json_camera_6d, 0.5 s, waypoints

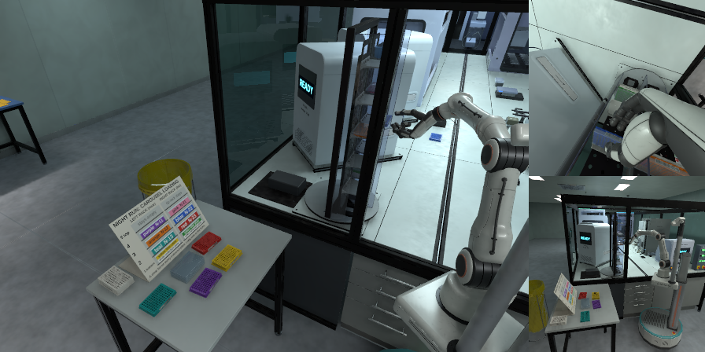R 639 -270 1507, -64 -37 67, 4 86 51, 36, tips 22 38 177, 34 95 179, 9 95 178, -14 57 94, -30 56 85. Base. Camera 1094, -1 -85 -53
{"arm": {"position": [0.639, -0.270, 1.507], "rotation": [0.766, -0.354, 0.536, 0.040, 0.859, 0.511], "gripper": 0.036, "thumb": [0.022, 0.038, 0.177], "index": [0.034, 0.095, 0.179], "middle": [0.009, 0.095, 0.178], "ring": [-0.014, 0.057, 0.094], "little": [-0.030, 0.056, 0.085]}, "base": [0.000, 0.000, 0.000]}

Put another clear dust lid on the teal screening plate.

{"arm": {"position": [0.633, -0.290, 1.505], "rotation": [0.691, -0.383, 0.612, 0.012, 0.854, 0.521], "gripper": 0.036, "thumb": [0.022, 0.037, 0.177], "index": [0.034, 0.095, 0.178], "middle": [0.009, 0.096, 0.178], "ring": [-0.014, 0.058, 0.093], "little": [-0.030, 0.056, 0.084]}, "base": [0.000, 0.000, 0.000]}
